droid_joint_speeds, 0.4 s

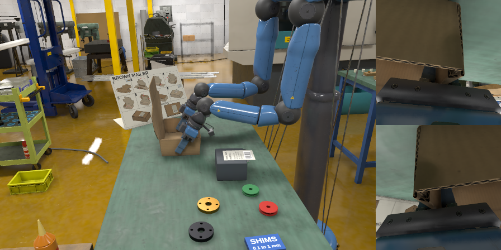R joints -15 -3 102 -10 -67 17, 522 -134 32, 53 -2 -85, 2 100 -1, 16. L joints -18 -2 100 -10 -67 18, 528 108 31, 54 0 -84, 2 100 1, 16. Torso joints 762. Base. Camera 521 1251 616, -3 -92 -38, -100 5 -4

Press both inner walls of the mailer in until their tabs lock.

[0.06, -0.01, 0.01, 0.03, 0.01, -0.06, 0.84, 0.06, -0.01, 0.01, 0.03, 0.01, -0.06, 0.84, 0.000, 0.000, 0.000, 0.000]
